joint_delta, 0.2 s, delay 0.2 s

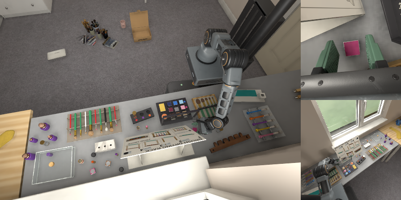R joints -80 59 84 136 -45 123, 243 497 817, 49 -7 -87, -15 -99 0, 50. Torso joints 530. Base. Camera 578 717 1804, -6 -43 -90, -99 14 1

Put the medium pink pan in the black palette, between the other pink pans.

R506515494489512508496 B500500500
